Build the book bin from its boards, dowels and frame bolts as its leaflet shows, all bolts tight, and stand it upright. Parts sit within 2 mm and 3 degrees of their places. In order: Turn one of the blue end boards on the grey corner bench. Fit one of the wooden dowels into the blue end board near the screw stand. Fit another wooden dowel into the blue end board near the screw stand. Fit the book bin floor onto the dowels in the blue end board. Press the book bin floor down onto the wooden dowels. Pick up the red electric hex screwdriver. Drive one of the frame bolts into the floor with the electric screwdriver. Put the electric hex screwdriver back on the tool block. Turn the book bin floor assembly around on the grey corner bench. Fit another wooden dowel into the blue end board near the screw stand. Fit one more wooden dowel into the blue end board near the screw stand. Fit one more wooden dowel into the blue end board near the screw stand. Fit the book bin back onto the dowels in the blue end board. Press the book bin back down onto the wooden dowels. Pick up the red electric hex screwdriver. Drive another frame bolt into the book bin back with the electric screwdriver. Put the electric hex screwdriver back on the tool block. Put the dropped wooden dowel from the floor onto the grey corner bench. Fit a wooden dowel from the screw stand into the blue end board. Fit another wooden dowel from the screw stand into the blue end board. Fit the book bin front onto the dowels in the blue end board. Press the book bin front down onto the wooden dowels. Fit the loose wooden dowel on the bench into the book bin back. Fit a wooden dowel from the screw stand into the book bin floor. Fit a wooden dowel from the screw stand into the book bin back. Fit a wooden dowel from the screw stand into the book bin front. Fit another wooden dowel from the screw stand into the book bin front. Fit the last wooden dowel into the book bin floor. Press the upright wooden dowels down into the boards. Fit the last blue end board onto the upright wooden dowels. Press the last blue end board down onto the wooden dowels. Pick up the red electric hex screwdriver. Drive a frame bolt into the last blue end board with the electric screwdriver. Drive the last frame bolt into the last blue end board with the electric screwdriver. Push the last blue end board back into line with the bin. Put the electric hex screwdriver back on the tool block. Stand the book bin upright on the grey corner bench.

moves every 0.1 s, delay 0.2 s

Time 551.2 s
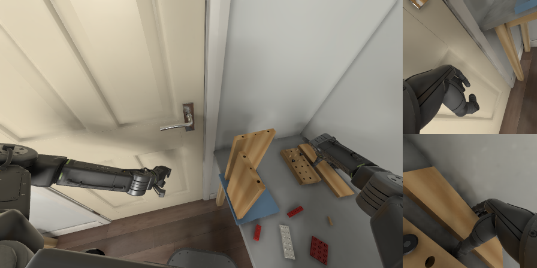C547 R647657344504599485598499518081t513490603i517589604m503589605r490590602l477588586e605583278 L460660325500600501465501406010t514476590i514444592m506464563r492467556l482467550e392571289

Rt500507500m500495500r500496500
Rm500495500r500495500l500499501
R500499498t500505500m500495500
Rt500506500m500501500r500495500l500498501
Rt500506500r500495500l500496502
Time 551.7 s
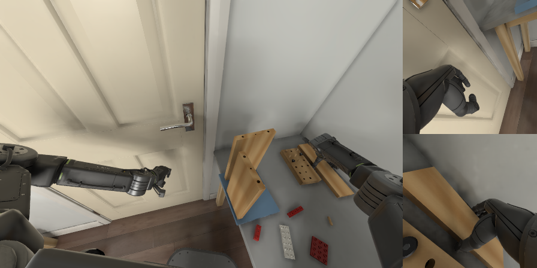C547 R647658344504599485598499518073t513499604i517589604m503582605r490582602l476585588e605583279 L460660325500600501465501406010t514476590i514444592m506464563r492467556l482467550e392571289

Rt500509500i500496501m500497500r500499500
R500494499t501526499i500487504m500491500r500497500
R500487499t502541493i500479504m500487500r500494500
R500479499t502544490i500479503m500486499r500492501e511487496
R499476499t502544487i499478502m501483498l500499500
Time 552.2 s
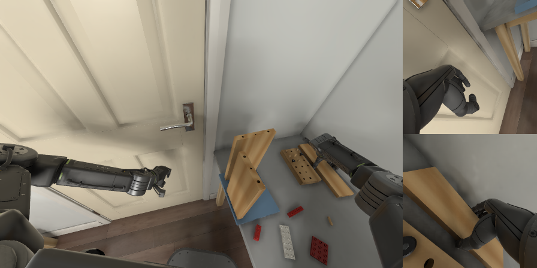C547 R648657344504599485598499518066t514504605i517584606m503581605r490581602l476580590e605583278 L460660325500600501465501406010t514476590i514444592m506464563r492467556l482467550e392571289

R499474498r501492501l500498501
R499474498
R499478499i500480502
hold
hold
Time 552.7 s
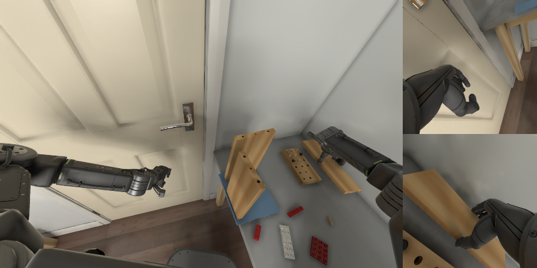C547 R647647344504599485598498518064t514505605i517582606m503581605r490580602l476579590e611577275 L460660325500600501465501406010t514476590i514444592m506464563r492467556l482467550e392571289

R500497499
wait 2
Rt500544488
Ri500494501m500495500r500494500
Ri501506498m500491500r500492500
Ri501505498m500487499
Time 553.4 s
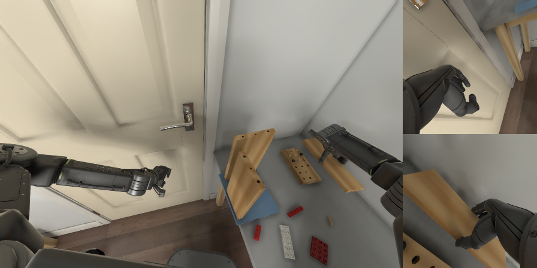C547 R647645344504599485598499518064t514505605i517582606m503581605r490581602l476578591e612576275 L460660325500600501465501406010t514476590i514444592m506464563r492467556l482467550e392571289

Rt501539489i501498500m501480499r500487500
Rt500537489
Ri500497501
hold
hold
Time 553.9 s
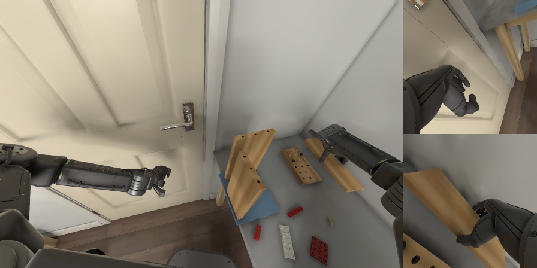C547 R647645344504599485598499518065t515510605i518589603m502586605r488584601l476578591e612576275 L460660325500600501465501406010t514476590i514444592m506464563r492467556l482467550e392571289

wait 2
Ri501500500
Ri501501499
Ri501502499
Ri500502499
Ri499492503
Ri499489503
hold
Ri500486503
Ri500482503
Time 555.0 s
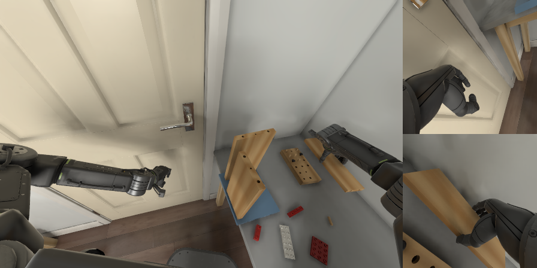C547 R647645344504599485598499519065t515510605i518589603m502586605r488584601l476578591e612576275 L460660325500600501465501406010t514476590i514444592m506464563r492467556l482467550e392571289

Rm502480499
Ri500482502m502481499r501488501
hold
hold
hold
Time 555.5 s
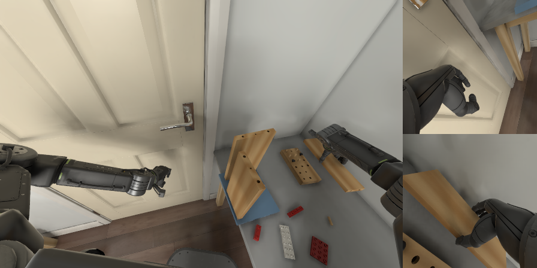C547 R648645344504599485598499518064t515507605i518585605m502583605r488582601l476578591e612576275 L460660325500600501465501406010t514476590i514444592m506464563r492467556l482467550e392571289

R494490494503498506500
R488480489507495512500
R483469487510492515500
R481463489513490515500
R479459494514489512500
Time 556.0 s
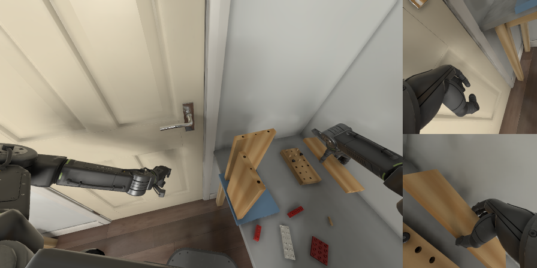C547 R646643342499599488598504520064t515507605i518584605m503583605r488582601l476578591e616574270 L460660325500600501465501406010t514476590i514444592m506464563r492467556l482467550e392571289

R478458500516488509500
R477458504517487507500
R476459507518487505500
R476460509518487504500
R476462511519487502500
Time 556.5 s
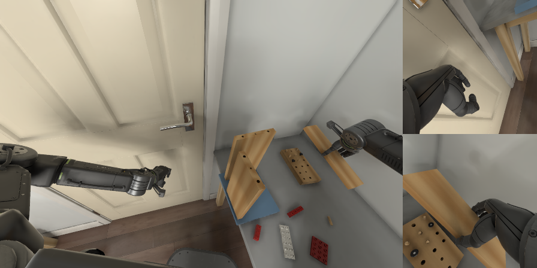C547 R636625342482598509591513540064t515507605i518584605m503583605r488582601l476578591e626566254 L460660325500600501465501406010t514476590i514444592m506464563r492467556l482467550e392571289

R476464513519487502500
R476466514520488502500e504491488
R476468514520488502500
R475469514520488502500
R474472514519488502500
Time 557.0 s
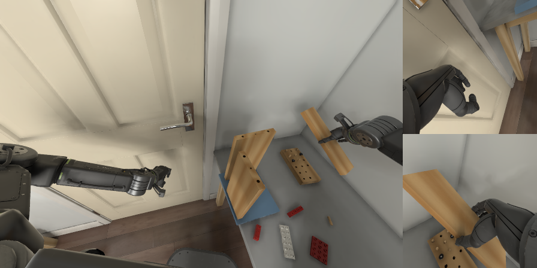C547 R625610349475591532581501559064t515507605i518584605m503583605r488582601l476578591e629562246 L460660325500600501465501406010t514476590i514444592m506464563r492467556l482467550e392571290

R474474513519488503500
R474476512519488504500
R473477511519488504500
R473479510519487505500
R473482508518487505500
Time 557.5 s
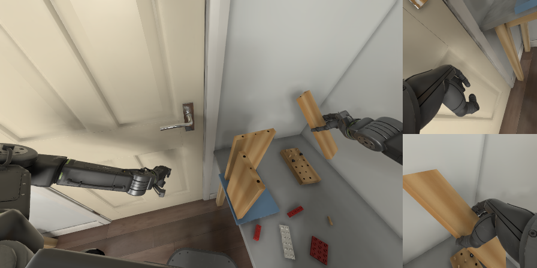C547 R615599355466580549571487570064t515507605i518584605m503583605r488582601l476578591e629561243 L460660325500600501465501406010t514476590i514444592m506464563r492467556l482467550e392571290

R472484505517486506500
R471487503516485507500
R471490500514484508500
R472493497513483508500
R473496493511483509500
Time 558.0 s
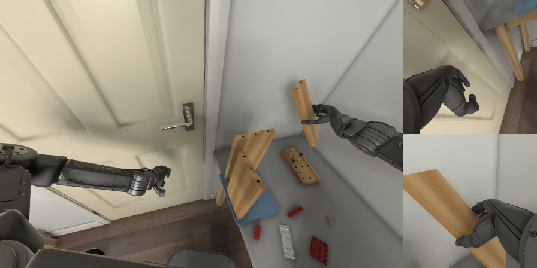C547 R602591359447560560556472578064t514507605i518584605m503583605r488582601l476578591e629563242 L460660325500600501465501406010t514476590i514444592m506464563r492467556l482467550e392571290

R474499489510482509500
R475503486508482510500
R475506483506481510500
R477510479504480510500
R480513475502480510500
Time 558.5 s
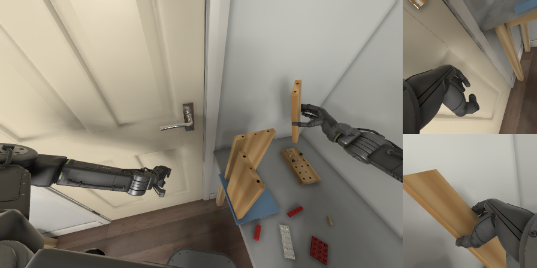C547 R591589356427544552540466585064t514507605i518583605m503582605r488582601l476578591e629565242 L460660325500600501465501406010t514476590i514444592m506464563r492467556l482467550e392571290

R482515472499479509500
R485517470497480509500
R487518468495480509500
R490519466494480509500
R492519464492480508500
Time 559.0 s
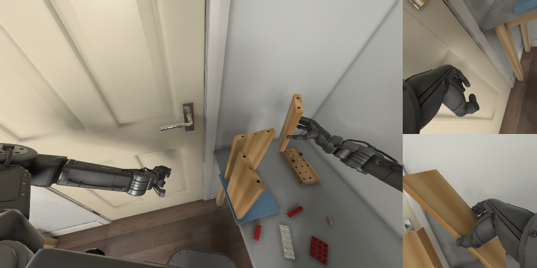C547 R581595344408530525516469594064t514506605i518583605m503582605r488582601l476578591e629565243 L460660325500600501465501406010t514476590i514444592m506464563r492467556l482467550e392571290

R494519463491480508500
R497519462490481507500
R500519462489482507500
R502518461488482507500
R503516463488483506500
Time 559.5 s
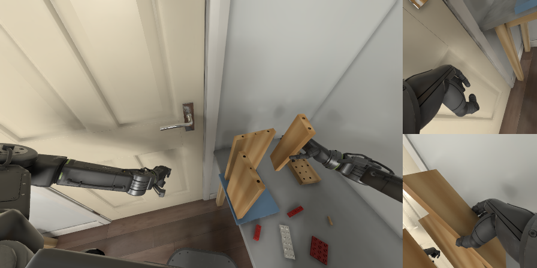C547 R578604327402519495491481598064t514506605i518583605m503582605r488582601l476578591e629566243 L460660325500600501465501406010t514476590i514444592m506464563r492467556l482467550e392571290

R502511473491488504500
hold
hold
hold
hold
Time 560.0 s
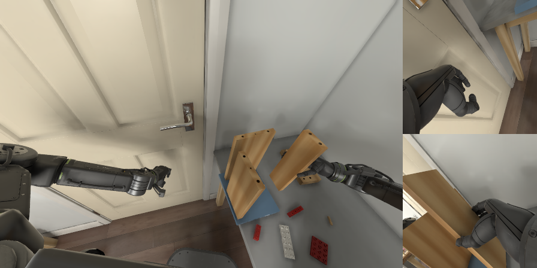C547 R579609315404510475474493596064t514507605i518583605m503582605r488582601l476578591e629567242 L460660326500600501465501406010t514476590i514444592m506464563r492467556l482467550e392571290

R490502503
R480505506499500500500
R474508508
R474508509499499500500
R479508508
R485507507
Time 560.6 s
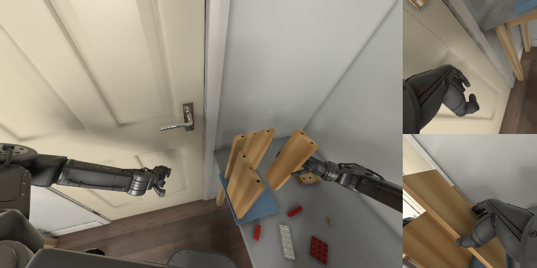C547 R574610317404510475474494596064t514507605i518583605m503582605r488582601l476578591e628569244 L460660326500600501465501406010t514476590i514444592m506464563r492467556l482467550e392571290

R491505504
hold
hold
hold
R499502500
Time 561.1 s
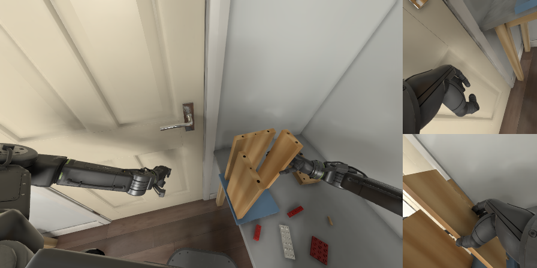C547 R568613320404510474473494596064t514507605i518583605m503582605r488582601l476578591e626572248 L460660325500600501465501406010t514476590i514444592m506464563r492467556l482467550e392571290

R499504500
R499506500
R500506499
R500505499
R500505499
R499506499
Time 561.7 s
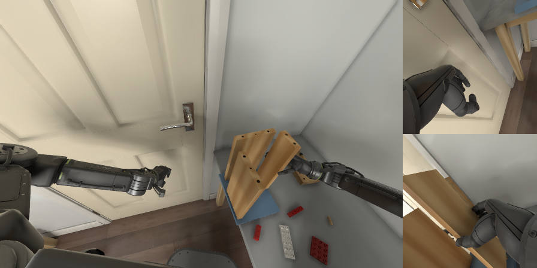C547 R567615320404510474473494596064t514507605i518583605m503582605r488582601l476578591e626573249 L460660325500600501465501406010t514476590i514444592m506464563r492467556l482467550e392571290

R499507499
R499506499
hold
hold
hold
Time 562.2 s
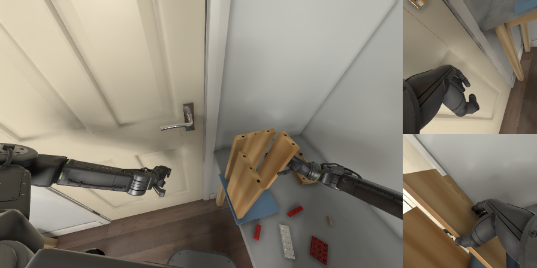C547 R568617320404510474473494596064t517507605i519584605m504582605r489582601l476578591e625574250 L460660326500600501465501406010t514476590i514444592m506464563r492467556l482467550e393571290

Rt497521497i499498500m500491500r500495501
R500502498t499500500i500500501m500500501r500501500
R500501498t500499500i500501500m500501500l500501500
R500500499t499498500i500501500m500501500r500501500l500502499
R501498499t499499500i500501500m500502500r500502500l500503499
R502497499t499499500i500502500m500503500r500503500l500504498
R504497500t498492499i499504499m499505500r500507500l500506497
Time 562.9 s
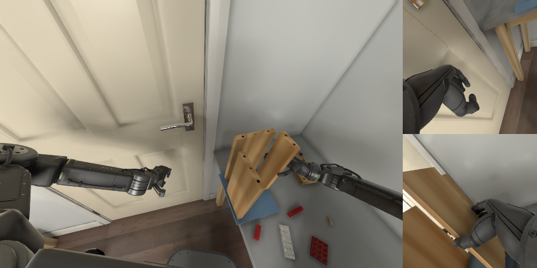C547 R568618320404510474473494596069t518504605i520586605m505584605r489583601l477578590e625574250 L460660326500600501465501406010t514476590i514444592m506464563r492467556l482467550e392571290

R507497501t497487499l500507497
R512496503t496489499i499501500r500504501
R518494504t497496499i499500500
R525492506t498501500r500499501l500501500
R529490506r500497500l500499501
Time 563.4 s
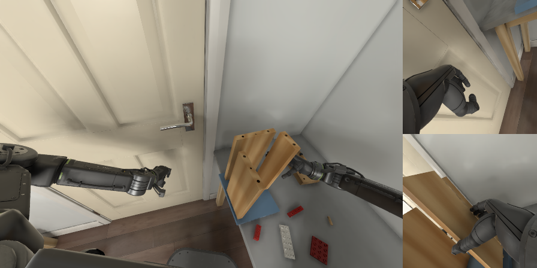C547 R570617321404510474473494596081t515492604i519590604m504589605r489590602l477585587e625574250 L460660326500600501465501406010t514476590i514444592m506464563r492467556l482467550e392571290

R522492504i500501500r500496500
R512495502i500501500m500498500r500496500
Ri500499500m500497500r500498500
Rm500496500
hold
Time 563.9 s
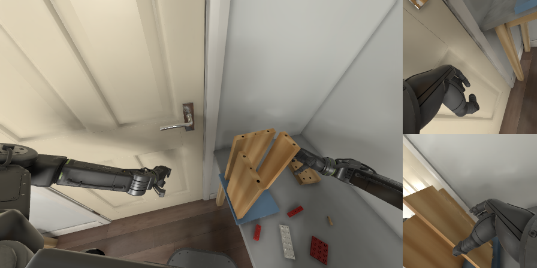C547 R580614323404510474473494596081t513493604i518587605m504589605r489587602l477585587e625573251 L460660326500600501465501406010t514476590i514444592m506464563r492467556l482467550e392571290

Rt510506500i500506498m500494500r500494500l500495502
Rt520520499i501502499m500483500r500484501l498491504
Rt519532499i501486502m499485501r499482501l497484505
Rt514535497i502482503m499485500r498482500l497484504
Rt507538488i502482502m500483496r499483498l498484503
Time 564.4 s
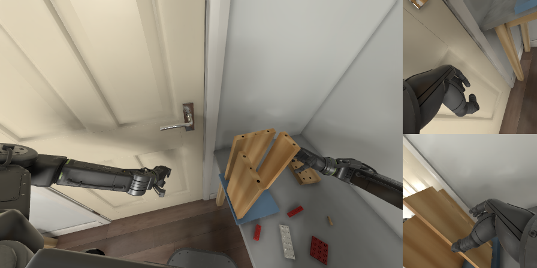C547 R580614323404510474473494596070t522499605i518585606m504580605r489580603l476581589e625573251 L460660326500600501465501406010t514476590i514444592m506464563r492467556l482467550e392571290

Rt504536483i501482499m501484495r500483496l501484501
Rt501529483i499482498m501484494r502484495l504485499
Rt501517489i499484497m501485493r502485494l505486498
Rt502508494i499488497m500486492r502486493l506486497
Rm500487491r502487491l505487495
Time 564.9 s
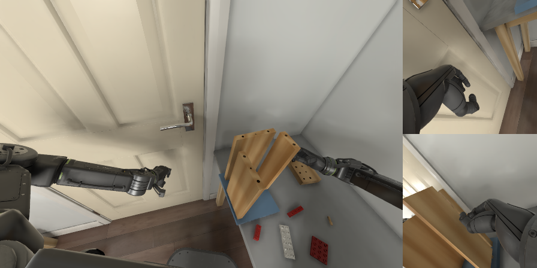C547 R580614323404510474473494596000t537549592i520557608m504556602r488554600l474558594e625573251 L460660326500600501465501406010t514476590i514444592m506464563r492467556l482467550e392571290

Ri499494498m500488490r502488491l505487494
Rt502501499i499496498m500489489r502489490l505488493
Rm500490488r502490489l505489492
Ri500498498m501492488r501491488l504491492
Ri500498498m501493488r501492488l503494493 Lt502499502i501501501m500501498r500500498l500500498
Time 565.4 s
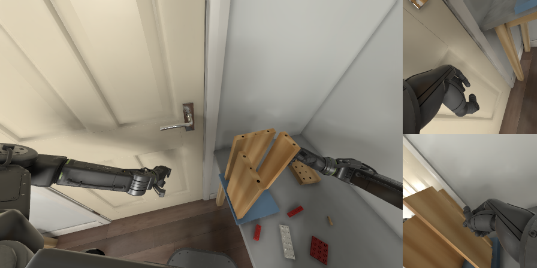C547 R580614323404510474473494596000t539561584i518540604m504534587r492531587l482535587e625573251 L460660326500600501465501406010t514476590i514444592m506464563r492467556l482467550e392571290

Rt501500499i500497497m500496489r500494489l503496494 Li501503499
Rt504500498i499496497m500498491r500497491l502498495 Lt502497502
Rt512502491i499496496m500500493r500499493l504499496 Lt502494499i501503499m499500498r500500498
Rt513503490i499496496m500501495r500501494l504500496 Lt502494499i501503499l500500499
Rt509502492i500497496m500502495r500501495l503499496 Lt502494499i501503499m499500498
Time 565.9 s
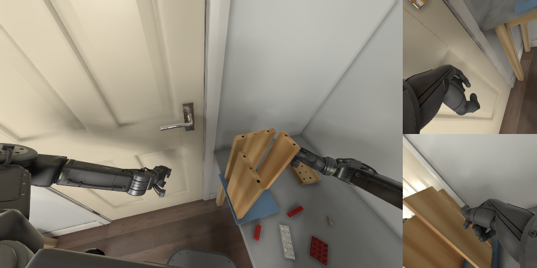C547 R580614323404510474473494596000t541562583i518536601m505524570r493520571l485525577e625573251 L460660326500600501465501406008t516476592i515446592m506464561r492467554l482467549e392571290

Ri500497496m500503496r500501495l503499496 Lt502494499i501503499m500500498r500501499
Rt502501498i500497496m500503496r500502495l502500496 Lt502494499i501503499m500500498r500501499l501501499
Rt502501497i500497495m500503496r499502495l502500496 Lt502494498i501503498m500500498
Rt503502495i499497495m500503496r499502496l503501496 Lt502495499r500500499
Rt504503493i499498495m500503496r499502496l502500496 Lt502496499i501503498m500501498r500500498l500501499
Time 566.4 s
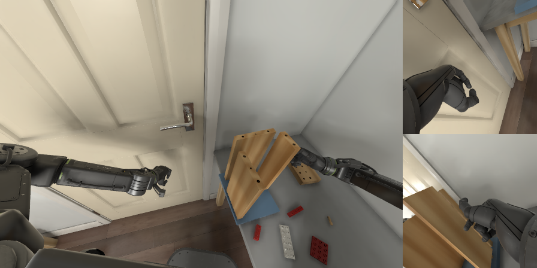C547 R580614323404510474473494596000t554565573i517530594m505527561r493522561l486523571e625573251 L460660326500600501465501406000t519466591i517451590m505464558r492467552l482467547e392571290

Rt504504492i499498495m500503496r499503496l502500496 Lt502496500
Rt504504491i500498495m500503496r499503496l502501496
Rt503504492i500498495m500503497r499503496l502501496 Lt501496499m500501499r500501499
R499498499501500499500i500499495m500502499r499503496l502501496 L500498499500501499500t501496499m500501499
R500495498505499496500i500499495r499503496l501501496 L502490498502505495500m500501499
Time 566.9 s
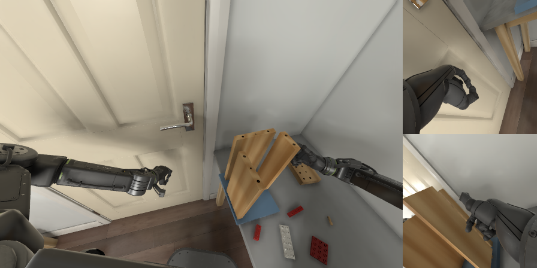C547 R580614323404510474473494596000t560569563i516526586m505532555r492527555l488524566e625573251 L460660326500600501465501406000t521462590i518452589m505465556r492468550l482469546e392571290

R502491496510498493500t500501499i500499495r499503497l501501496 L505480496504510490500t501496499m500500499
R503488495513497491500i500500495l501501496 L507472495506513487500t501495499m500500499
R503487495514497490500i500500495l501501496 L509468494506515486500
R503486497514496490500i500500495l500501496 L512465495507516486500t501495498i500503498
R503486498514496490500i500500495l500501496 L515463497508516486500t501494498
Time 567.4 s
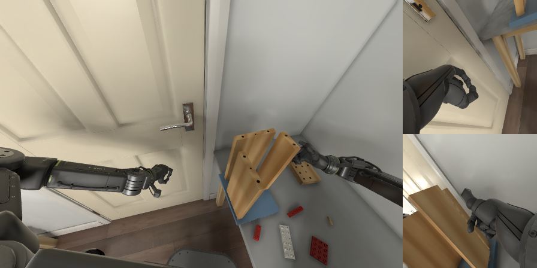C547 R581612322405519473471487595000t562572558i516524578m505534554r492532550l488525560e626571249 L462654325509599504457508410000t522460591i518451589m505466554r492469550l482469546e388569285

R504486499514497490500i500501495r500499500l500501496 L517462497508516487500i500503499
R504485500515497490500i500501496l500501496 L518460497509516487500
R503485501515497490500i500501496l500501496 L520459496509517488500t501494498i500503499
R503484502515497490500i500501496l500501496 L522458496509517488500
R503483504515498490500i500501496l499501496 L524457496509518489500
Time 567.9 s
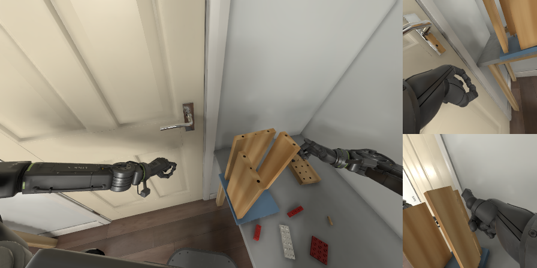C547 R582607322410537475464474590000t562572557i516525570m505534554r492533549l488526557e628567247 L469640324528595510442525423000t522458592i519450590m505466554r492469550l482469546e383565277

R502481506515498491500i500502496 L525457496508518490500t501494497i500503498
R501478509515498491500i500502496l499502497 L527457495508519491500
R499475511515498492500i500502496l499502497 L528457494508519492500
R496471515515498492500i501502496l499502497 L529457493508519493500t501494497i500503498
R493467517515498492500i501502496l499502497 L530457492508520494500
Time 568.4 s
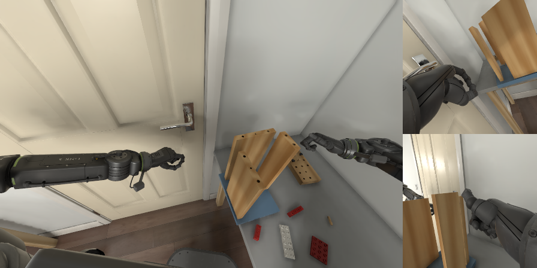C547 R584600325419556483455459580000t562572557i516528563m505534554r492533548l486527553e629564245 L481619322547587512428546448000t523457592i519448591m505466554r492469550l482469546e382561277

R490465516515497492500i501503496l499502497 L531458491508520496500
R487465513514495491500i500503497l499502497 L532459490507521497500t501494497i500503498
R484468508512493490500i500503497l499502497 L534461489507521499500e520476528
R483472502510491489500i500503497l499502497 L535462489507521501500e526474530
R484479495509490489500i500503497 L536464490507520504500t501494497i499503498
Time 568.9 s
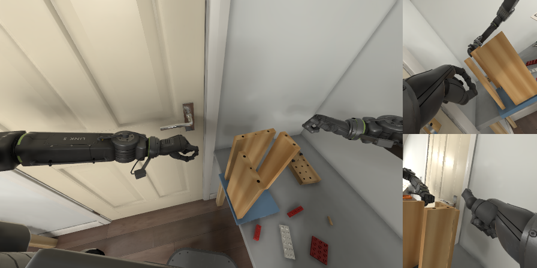C547 R582586332427568493446449567000t562572557i517531557m505534554r492532549l484530548e628560248 L494601319557582507421556477000t524455592i520447591m505466554r492469550l482469546e387553286

R486486489508490488500 L537465490507519506500
R487493484507489488500 L539468491507519508500
R489497482507488488500 L542470492508518509500t501494497i500503499
R490500481506488489500 L546473493508516511500
R491502481506488489500 L550475495509514513500
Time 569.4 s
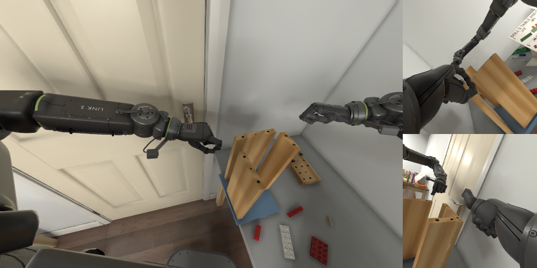C547 R575579330441581494429452551000t562572557i517535554m505534554r492532549l483532546e628557250 L510586315552585498415552508000t524453591i519446591m505466554r492469550l482469546e401538299

R492503481507488489500 L555479497509512514500t501494497i500503499
R493504481507488489500 L558483500509510513500
R494504482507488489500 L560488503507507511500
R494505482507488489500 L560493507505505510500t501494497i500503499
R494505483508488489500 L557501513502502508500
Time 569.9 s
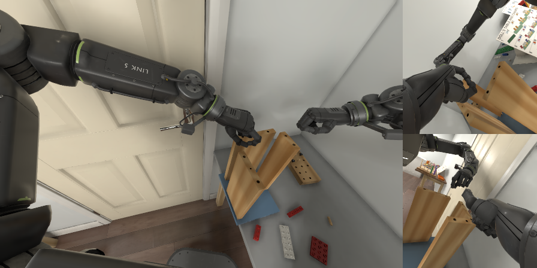C547 R572580322457590493414461532000t562572557i517535554m505534554r492532549l483532546e628555248 L532576314534594500411532532000t525452592i520445592m505466554r492469550l482469546e430517306

R495505484508488490500 L552509519498499506500
R496505486507489491500 L540517523496496503500t501494497i499503499
R497504488506491492500 L527522524494494502500
R497503490505493494500 L516521521494494501500
R497501492504495495500 L509517516495495501500t501494497i500503499e515525508
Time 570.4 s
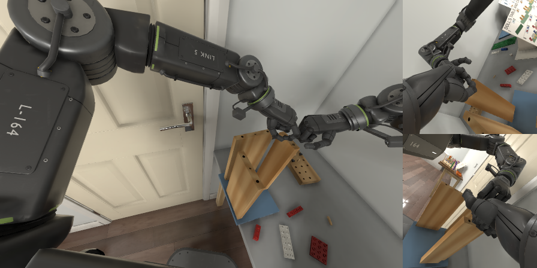C547 R571583316473596498404473512000t562572557i517535554m505534554r492532549l483532546e628555247 L556578320521598499409520535000t525451592i520444592m505466554r492469550l482469546e459517308

L507511509t501494497i499503499
R496499496 L503506505
R496500498500498498500 Lt501494497
hold
Lt500494497i500501500
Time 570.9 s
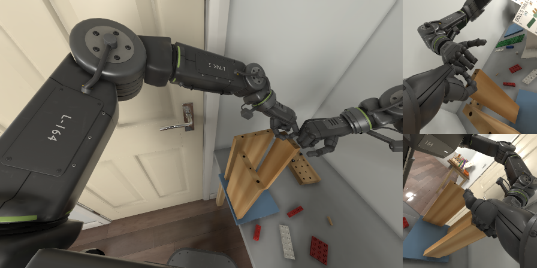C547 R571584313478598502403478505000t562572557i517535553m505534554r492531547l483532545e629554245 L561584326521598494407522530000t528450593i520445593m505466554r492469550l482469546e465525311

L499501500t501494497
L499498500
L497493500t500496498
L491485502i501499500
R498499499 L484479503t500499499
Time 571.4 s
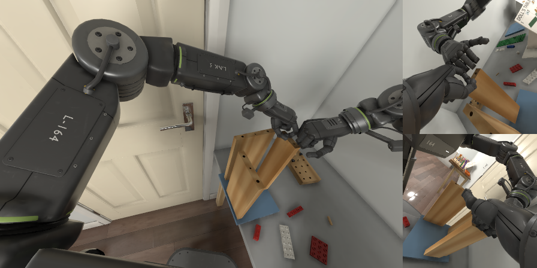C547 R571584313479598502402479504000t562572557i517535553m505534554r492531548l483532545e629554246 L561584327520598494407521529000t530446592i519448592m505466554r492469550l482469546e466525311

L484482503
hold
Lt500499499
hold
hold
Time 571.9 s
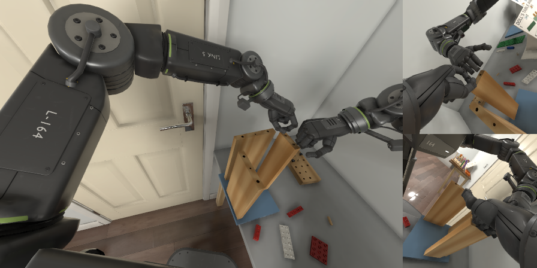C547 R571584313479598501402479503000t562572557i517535553m505534554r492531549l483532545e629554246 L557577328520598494406521528000t531445591i520447592m505466554r492469550l482469546e462521310

Lt499502501i499501500
Lt500507505
Lt499505504
Lt499505504i499502501
Lt499504503
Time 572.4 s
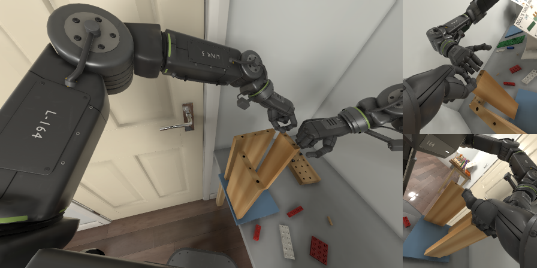C547 R571584313479598501402479504000t562572557i517535553m505534554r492531549l483532545e629554246 L557577328520598494406521528000t531446591i520447592m505466554r492469550l482469546e461521310

hold
Lt500504502i500502500
hold
Lt500503501
Lt500503501i500502500
Lt500503501
Lt500503501i499502500
Lt500503501
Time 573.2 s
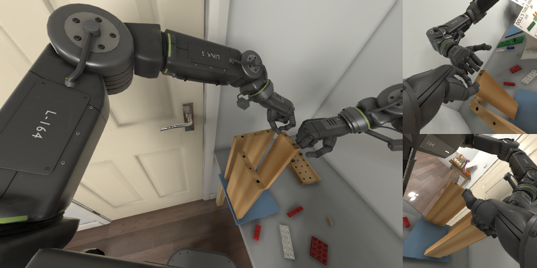C547 R571584313479598501402479504000t562572557i517535553m505534554r492531549l483532545e629554246 L557577328520598494406521528000t530456598i519451593m505466554r492469550l482469546e462521310

Lt501494497i500502500
Lt500494497i500503498
Lt500494497
Lt500494497i500503498
Lt500494497i500503498
Lt500494497
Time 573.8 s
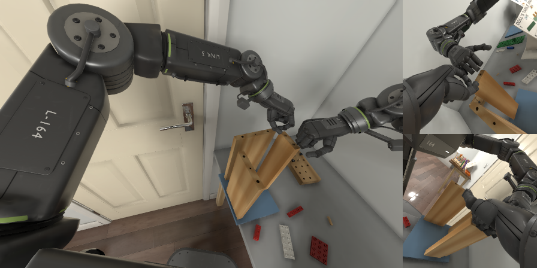C547 R571584313479598501402479504000t562572557i517535553m505534554r492531549l483532545e629554246 L557577328520598494406521528000t530453596i518455591m505466554r492469550l482469546e462521310

Lt500494497i500503498
hold
hold
Li500503498
Lt500498499
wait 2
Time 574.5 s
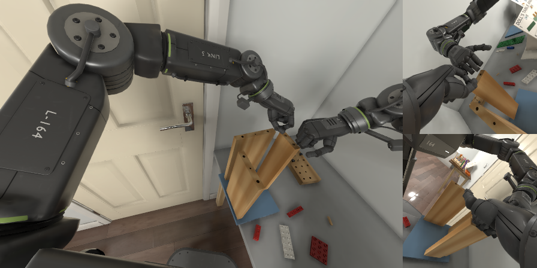C547 R571584313479598501402479504000t562572557i517535553m505534554r492531549l483532545e629554246 L557577328520598494406521528000t531447593i519457590m505466554r492469550l482469546e462521310

Lt500498499
Lt499502501i499502500
Lt500505504i500500501
Lt499504502i500497502
Lt500507504i500497502
Lt500508505i500497502
Lt500508504i500497501
Lt500508504i500497502
